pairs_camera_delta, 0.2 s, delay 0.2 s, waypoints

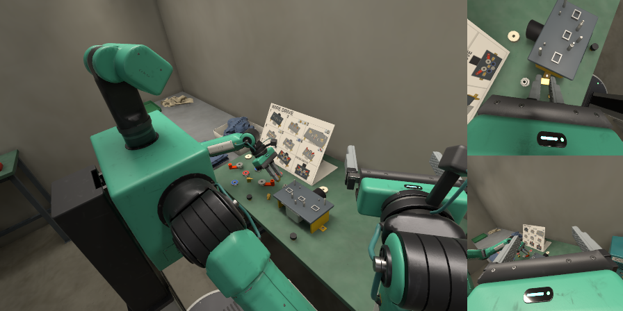R 254 3 405, 31 -53 79, 95 9 -31, 110. L 193 91 1108, 59 80 12, -63 54 -56, 17. Base. Camera 851, -18 -81 -56

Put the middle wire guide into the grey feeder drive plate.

R: position x=+0 y=+0 z=+0 rotation rx=+0.0 ry=+0.0 rz=+0.0 | L: position x=+13 y=-4 z=-38 rotation rx=-3.4 ry=-14.3 rz=-10.0 grip=-8 | base forward=+0 left=-1 turn_left=+0.0
